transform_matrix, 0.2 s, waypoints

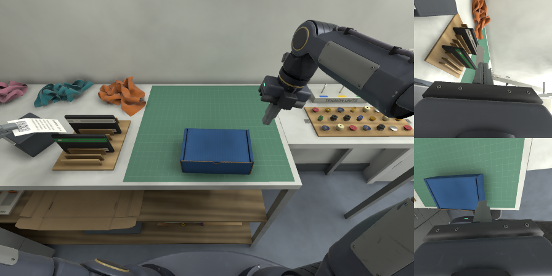R 459 -172 987, 0 21 -98, -2 -98 -21, 0. L 408 509 1005, 73 -59 -35, 24 -25 94, 0. Base. Head 0 49. Camera 50 1 1379, 66 0 -75, 0 -100 0
right matrix: 1.000 -0.021 0.001 0.459 -0.021 -0.977 0.210 -0.172 -0.004 -0.210 -0.978 0.987; gripper: 0.000
left matrix: 0.637 0.244 0.731 0.408 0.770 -0.250 -0.587 0.509 0.039 0.937 -0.347 1.005; gripper: 0.000
base: 0.000 0.000 0.000
head: -0.002 0.854

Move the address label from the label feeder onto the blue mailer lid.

right matrix: 1.000 -0.021 0.001 0.460 -0.021 -0.977 0.212 -0.172 -0.003 -0.212 -0.977 0.987
left matrix: 0.714 0.218 0.666 0.412 0.699 -0.273 -0.661 0.451 0.038 0.937 -0.347 1.006
